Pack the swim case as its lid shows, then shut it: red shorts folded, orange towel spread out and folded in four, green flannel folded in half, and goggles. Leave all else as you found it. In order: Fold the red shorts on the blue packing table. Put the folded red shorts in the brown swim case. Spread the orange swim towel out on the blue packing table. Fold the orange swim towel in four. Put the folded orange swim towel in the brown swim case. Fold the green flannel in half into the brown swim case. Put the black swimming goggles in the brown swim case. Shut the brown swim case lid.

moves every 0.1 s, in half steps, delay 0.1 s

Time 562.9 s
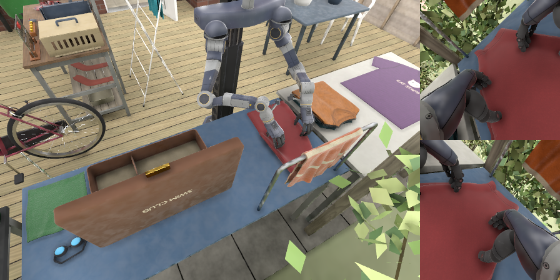C553 R596748443508600504566498425072t514503624i521590626m504590625r488591622l472592608e499711483 L635748464492600496477502597072t514497624i521410625m504410625r487409622l473409609e647719566

Lt501500500
Rt501500501m500501500
R500508503 L500508500
Lm500500501
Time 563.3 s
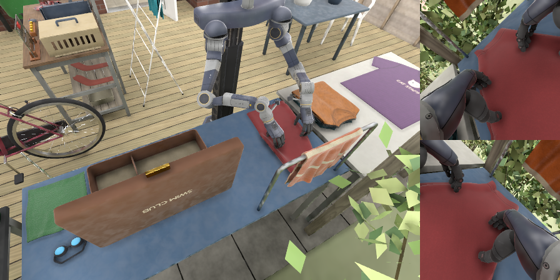C553 R596748443508600504566498425072t514503625i521590626m504590625r488591622l472592608e500711483 L635748464492600496477502597073t515498624i521410625m504410625r487409622l473409609e647719566

Rt502500500
Rm501500500r500497500l500498501 Lt501499501
Rt501505500i500497500m500498500r500494500l500495501
Rt501512500i500494500m500496500
Rt501515500i500492500m500495500r500496500l500497500 Lt501496500i500503500m500503500r500503500l499503501
Rt502529497i500486499m500491499r500496500l500497500 Li500505500m500505500r500504500l499505501
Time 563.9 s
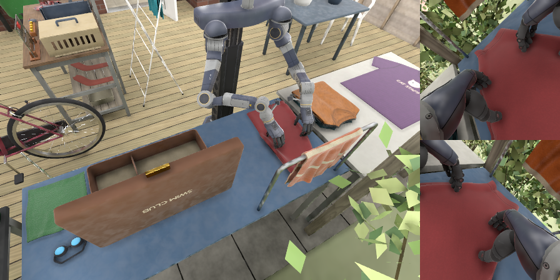C553 R596748444508600504566498425065t514507625i521586626m504589625r488586622l472587609e500711482 L635748464492600496477502597072t515497625i521410625m504410625r487409622l473409609e647719565

R500508500t504543490i500478497m500485498r500495500l500496500 L499506502t500497500r500504500l500504500
Rt504542487i500477496m500483498r500492500l500492500 Lt500495500i500505500m500505500r500505500l500501499
Rt503531487i499479495m500481498r500487500l500488500 Li500505500m500505500r500505500l499498498
R496504502t501516492i499482495m500482498r500486500l500486500 Li500505500m500505500r500505500
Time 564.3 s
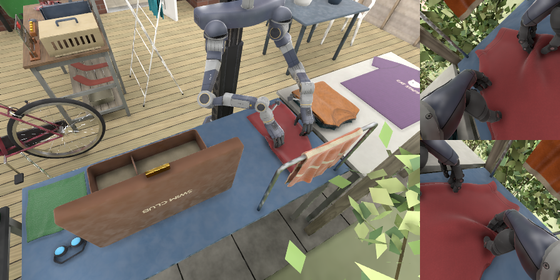C553 R597748443508600504567498425007t518548616i521566623m504574623r488578622l472580609e500711483 L635748464492600496477502597066t515496624i521416625m504414625r487415622l474417611e647719565

R495504503502502501500t501512495i499483495m501486498r500488500l500488500 Lt500495500i500505500m500505500r500505500l499493498
R496506502t501513494i500481494m501489498r500490500l500491500 L500508503t501494500i500505500m500505500r500505500
R497508500t502516492i500480493m501490497r500491499l501493500 Li500505500r500505500
Ri499479493m500490497 Lt501494500i500505500m499505500r500505500
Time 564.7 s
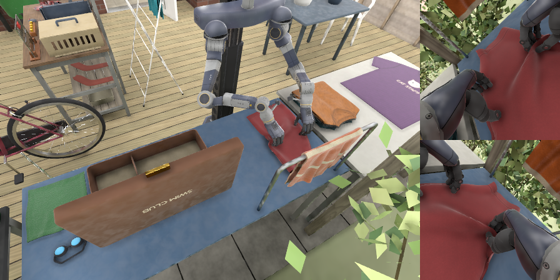C553 R596748444508600504566497425000t518549617i521564624m504563623r488567623l472565609e500711483 L635748464492600496477502597060t514494624i521421626m505417625r487421622l472410609e647719566

R496510502t501518491m500490497r500492497l500496500 Lt500494500i500505500r500505500
Rt501518490i499478492m500489497r500493497l500497500 Lt500494500i500505500m499505500r500506500
Rt502519489i500477491m500489496l500497500 Lt500494500i500506500r500506500
Rt502520489i500476491m501488496r500498500 Lt500493500i500506500m500505500r500506500
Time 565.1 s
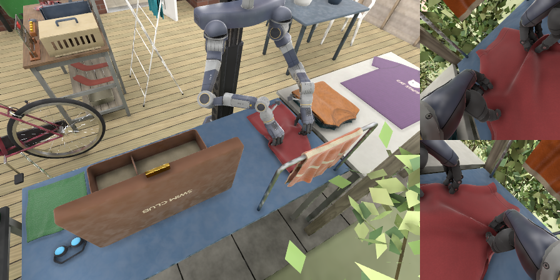C553 R597748444509600504566497425000t518549618i520563625m504562624r488559620l472560609e500711483 L635748464492600496478502597054t515492624i521427626m504420625r487428622l472409609e647719565

Rl500498500 Li500506500r500506500
Rm501488496r500498500 Li500506499m500505500r500506500
Rt502521488i501475490m500487496r500497499l500498500 Lt500494500i500507499m500505500r500506500
R496510502 Lt500494500r500506500
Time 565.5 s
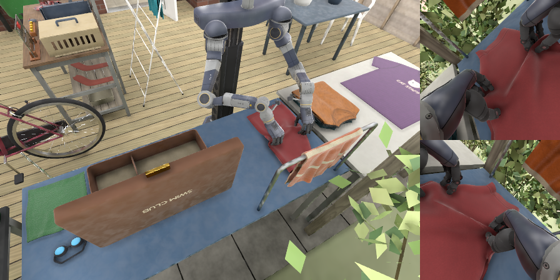C553 R597748443509600504566497425000t518549618i519563626m504561625r488558620l472558609e500711483 L635748464492600496478502597047t515490624i521433625m505423625r487435622l472410609e647719565

Rt502522487 Lt500493500i500504500m499505500r500506499
R495510503m501487495l500499500 Li500504500r500506499
Rt500523487 Lt500493500i500504500m499504500r500506500
Rl500499500 L500506503i500505500m500505500r500505500
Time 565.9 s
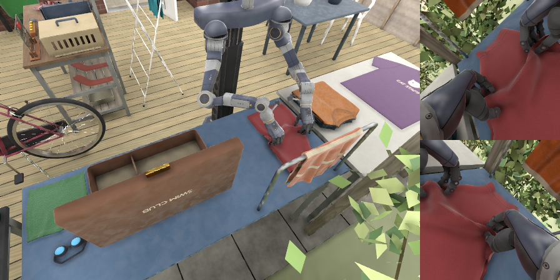C553 R596748443509600504566497425000t521548618i526562626m504560625r488556620l472557609e500712483 L635748464492600496477502597040t515487624i521438625m504426625r487442621l472410609e647719565

R496510502i493475490 Lt500493500i500505500r500505500
Rt499524486m500487494l500499500 L502508501t500493500i500505500m500505500r500506500
Rt499524486 Lt500493500i500506500m500505500r500505500
R496508502m500486495l500499500 Lt500493500i500506500r500506500
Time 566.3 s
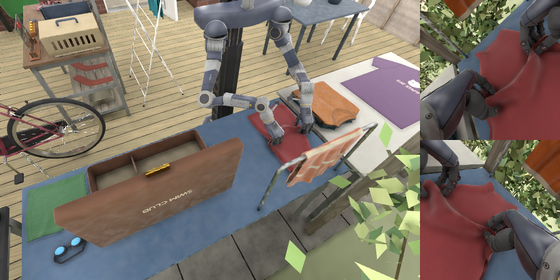C553 R596748443509600504566497425000t521548619i531560626m504559625r488556620l472556609e500711483 L635748464492600496477502597033t515484625i521442626m504430625r487449622l472410609e647719565

Rt500525485m501486494 Lt500493500i500507499m500505500
R496510502l500499500 Lt500496500i500508499m500505500
Rt500526485 Lt500497499i499507498m500505500
Lm500505500
